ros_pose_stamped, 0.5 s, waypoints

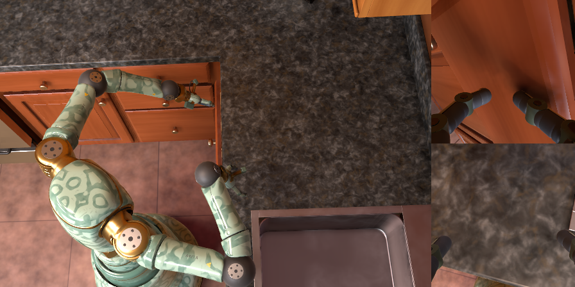R 374 -226 985, 45 -22 -87, -46 -89 -1, 72, tips 0 -41 96, 0 41 96. L 548 85 797, 53 -54 -66, 15 -70 70, 14, tips 0 12 95, 0 -13 97. Camera 70 -543 2330, 23 31 -92, 70 -71 -6
right_pose: {position: {x: 0.3735, y: -0.2262, z: 0.9845}, orientation: {x: 0.939, y: -0.227, z: 0.252, w: 0.057}}
right_gripper: {position: 0.0717}
right_thumb: {thumb_x: 0.0000, thumb_y: -0.0412, thumb_z: 0.0965}
right_index: {index_x: 0.0000, index_y: 0.0414, index_z: 0.0964}
left_pose: {position: {x: 0.5484, y: 0.0854, z: 0.7967}, orientation: {x: 0.894, y: 0.171, z: 0.229, w: 0.345}}
left_gripper: {position: 0.0140}
left_thumb: {thumb_x: 0.0000, thumb_y: 0.0119, thumb_z: 0.0953}
left_index: {index_x: 0.0000, index_y: -0.0130, index_z: 0.0967}

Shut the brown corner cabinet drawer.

right_pose: {position: {x: 0.3736, y: -0.2262, z: 0.9844}, orientation: {x: 0.939, y: -0.227, z: 0.251, w: 0.057}}
right_gripper: {position: 0.0715}
right_thumb: {thumb_x: 0.0000, thumb_y: -0.0413, thumb_z: 0.0965}
right_index: {index_x: 0.0000, index_y: 0.0411, index_z: 0.0965}
left_pose: {position: {x: 0.5688, y: 0.0658, z: 0.7966}, orientation: {x: 0.894, y: 0.174, z: 0.229, w: 0.344}}
left_gripper: {position: 0.0208}
left_thumb: {thumb_x: 0.0000, thumb_y: 0.0189, thumb_z: 0.0976}
left_index: {index_x: 0.0000, index_y: -0.0133, index_z: 0.0967}
